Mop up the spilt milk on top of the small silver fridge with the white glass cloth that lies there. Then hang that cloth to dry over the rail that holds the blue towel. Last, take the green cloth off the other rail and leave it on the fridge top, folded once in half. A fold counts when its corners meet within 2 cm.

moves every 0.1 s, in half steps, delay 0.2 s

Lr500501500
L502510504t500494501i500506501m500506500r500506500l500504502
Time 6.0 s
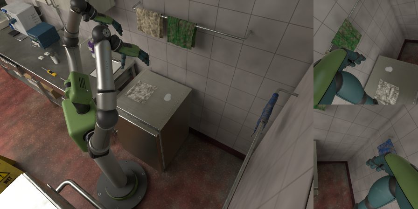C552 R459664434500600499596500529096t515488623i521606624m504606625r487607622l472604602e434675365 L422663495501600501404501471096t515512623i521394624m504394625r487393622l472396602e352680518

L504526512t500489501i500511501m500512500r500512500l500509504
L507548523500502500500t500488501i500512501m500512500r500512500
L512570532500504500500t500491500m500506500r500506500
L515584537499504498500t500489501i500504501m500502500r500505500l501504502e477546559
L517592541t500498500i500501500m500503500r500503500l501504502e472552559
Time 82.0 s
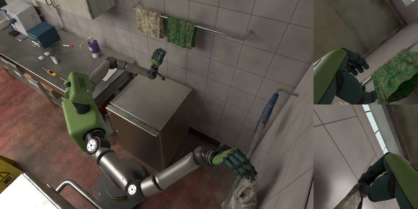C552 R564679307558487419511403524000t514540624i522550625m505551625r487547621l473549610e459741310 L493741555557438554520574564050t515486625i521421626m504421625r487421622l472418609e392757551

R425546559488528504500e486510487
R431558554488526508500e486510487
R437572548488526511500e487514489
R454588542486522516500
R465600533486518521500
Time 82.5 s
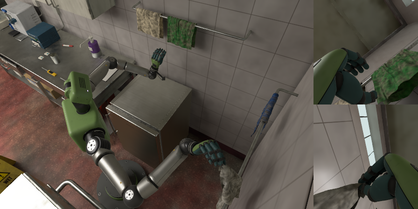C552 R544692322538479410521407530000t514540624i522550625m505551625r487547621l473549610e455745305 L493741555557438554520574564050t515486625i521421626m504421625r487421622l472418609e392757551

R479606524488514524500
R489610517490510528500
R494608514490510528500
R496608509490508528500
R502600504492506524500
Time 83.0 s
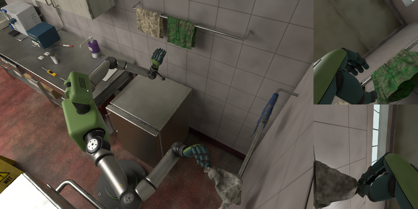C552 R537720329531475408544418537000t514540624i522550625m505551625r487547621l473549610e452751302 L493741555557438554520574564050t515486625i521421626m504421625r487421622l472418609e392757551

R505598497492508524500
R512590492493506522500
R515584486495504521500e505500504
R519576479498504517500
R521570476498504517500
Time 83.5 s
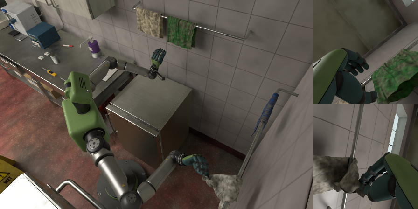C552 R538747329531474408563434540000t514540624i522550625m505551625r487547621l473549610e451754301 L493741555557438554520574564050t515486625i521421626m504421625r487421622l472418609e392757551

R524568472498504517500
R522560473498502514500
R519548477499502512500
R516536483499502507500
R509520491500500504500
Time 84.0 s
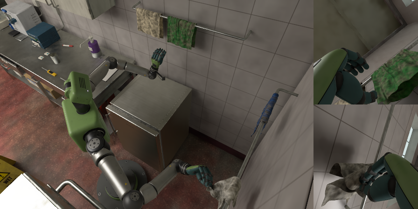C552 R544765322532476408574445539000t514540624i522549625m505551625r487547621l473549610e453755302 L493741555557438554520574564050t515486625i521421626m504421625r487421622l472418609e392757551

hold
hold
hold
hold
hold
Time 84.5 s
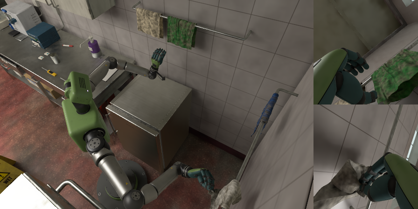C552 R546769320532477408575447539000t514540624i522549625m505551625r487547621l473549610e453756303 L493741555557438554520574564050t515486625i521421626m504421625r487421622l472418609e392757551

hold
hold
hold
hold
hold
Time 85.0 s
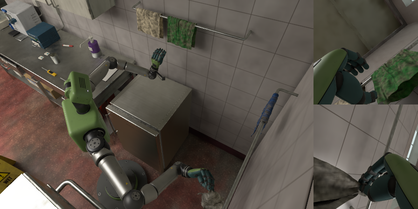C552 R546769320532477408575447539000t514540624i522549625m505551625r487547621l473549610e453756303 L493741555557438554520574564050t515486625i521421626m504421625r487421622l472418609e392757551

hold
hold
hold
hold
hold
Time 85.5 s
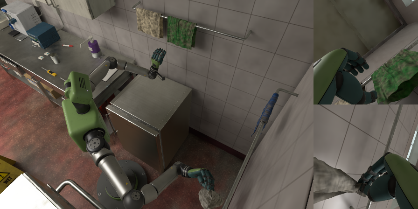C552 R546769320532477408575447539000t514540624i522549625m505551625r487547621l473549610e453756303 L493741555557438554520574564050t515486625i521421626m504421625r487421622l472418609e392757551

hold
hold
hold
hold
hold
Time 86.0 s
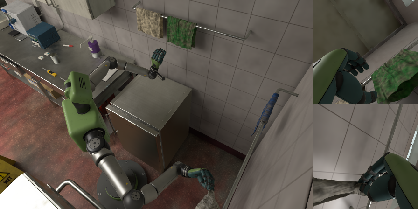C552 R546769320532477408575447539000t514540624i522549625m505551625r487547621l473549610e453756303 L493741555557438554520574564050t515486625i521421626m504421625r487421622l472418609e392757551

hold
hold
hold
hold
hold
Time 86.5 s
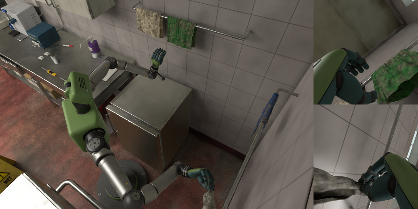C552 R546769320532477408575447539000t514540624i522549625m505551625r487547621l473549610e453756303 L493741555557438554520574564050t515486625i521421626m504421625r487421622l472418609e392757551

hold
hold
hold
hold
hold
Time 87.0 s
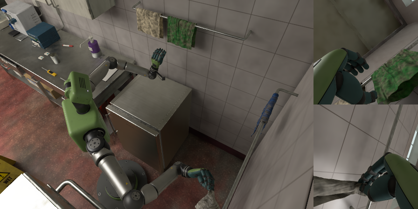C552 R546769320532477408575447539000t514540624i522549625m505551625r487547621l473549610e453756303 L493741555557438554520574564050t515486625i521421626m504421625r487421622l472418609e392757551

hold
hold
hold
hold
hold
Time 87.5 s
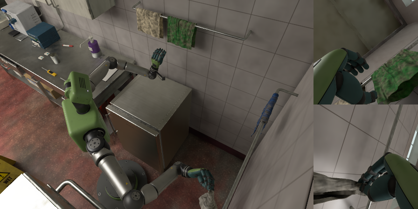C552 R546769320532477408575447539000t514540624i522549625m505551625r487547621l473549610e453756303 L493741555557438554520574564050t515486625i521421626m504421625r487421622l472418609e392757551

hold
hold
hold
hold
hold
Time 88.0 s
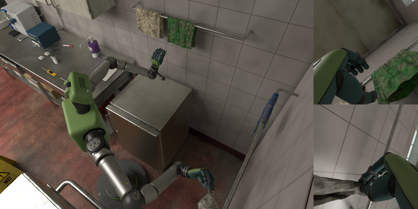C552 R546769320532477408575447539000t514540624i522549625m505551625r487547621l473549610e453756303 L493741555557438554520574564050t515486625i521421626m504421625r487421622l472418609e392757551

hold
hold
hold
hold
hold
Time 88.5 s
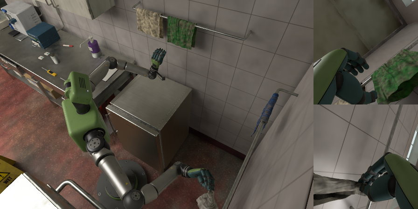C552 R546769320532477408575447539000t514540624i522549625m505551625r487547621l473549610e453756303 L493741555557438554520574564050t515486625i521421626m504421625r487421622l472418609e392757551

hold
hold
hold
hold
hold
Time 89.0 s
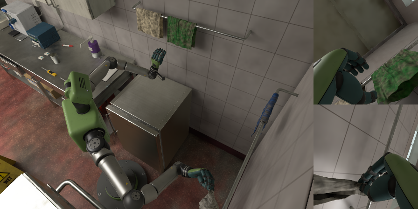C552 R546769320532477408575447539000t514540624i522549625m505551625r487547621l473549610e453756303 L493741555557438554520574564050t515486625i521421626m504421625r487421622l472418609e392757551

hold
hold
hold
hold
hold
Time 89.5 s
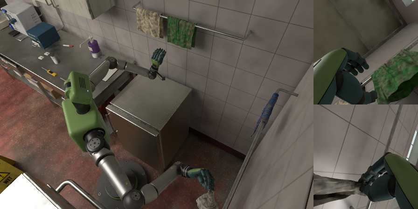C552 R546769320532477408575447539000t514540624i522549625m505551625r487547621l473549610e453756303 L493741555557438554520574564050t515486625i521421626m504421625r487421622l472418609e392757551

hold
hold
hold
R493484508502502499500
R486466516504502500500
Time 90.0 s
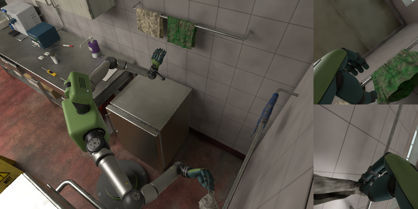C552 R546769320532477408575447539000t514540624i522549625m505551625r487547621l473549610e453756303 L493741555557438554520574564050t515486625i521421626m504421625r487421622l472418609e392757551

R476444528508504503500
R469424536510504502500
R466412538512502501500
R468404534510500497500
R473398527512496492500
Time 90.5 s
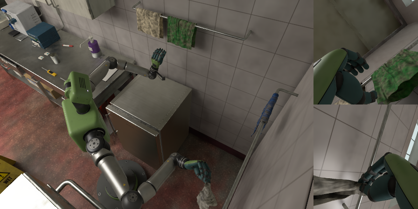C552 R540755327530484406577445534000t514540624i522550625m505551625r487547621l473549610e452755302 L493741555557438554520574564050t515486625i521421626m504421625r487421622l472418609e392757551

R479396520513494486500
R484396508512490480500
R490394503512486476500
R490392498512484476500e491486496
R490394498512484476500e494484496
